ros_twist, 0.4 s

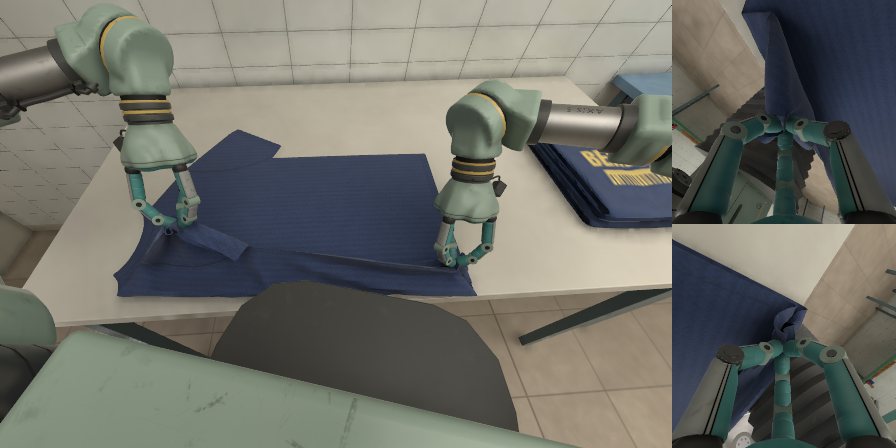R 360 -148 62, -48 -12 -87, -84 -22 49, 2, tips 0 -10 144, 7 3 142, -8 2 143. L 299 317 137, -50 -13 -86, 83 22 -51, 2, tips 0 10 143, 8 -4 143, -8 -3 143. Base. Head 11 54. Camera 97 16 490, 57 11 -81, 20 -98 0

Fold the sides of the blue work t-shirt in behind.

right_twist: {linear: {x: 0.020, y: 0.005, z: -0.015}, angular: {x: -0.04, y: 0.18, z: 0.00}}
right_gripper: {position: 0.008}
right_thumb: {thumb_x: 0.000, thumb_y: 0.000, thumb_z: 0.000}
right_index: {index_x: 0.000, index_y: 0.000, index_z: 0.000}
right_middle: {middle_x: 0.000, middle_y: 0.000, middle_z: 0.000}
left_twist: {linear: {x: 0.058, y: 0.015, z: -0.064}, angular: {x: -0.05, y: 0.23, z: 0.00}}
left_gripper: {position: 0.009}
left_thumb: {thumb_x: 0.000, thumb_y: 0.000, thumb_z: 0.000}
left_index: {index_x: 0.000, index_y: 0.000, index_z: 0.000}
left_middle: {middle_x: 0.000, middle_y: 0.000, middle_z: 0.000}
cmd_vel: {linear: {x: 0.000, y: 0.000}, angular: {z: 0.000}}
head: {pan: 0.00, tilt: 0.00}
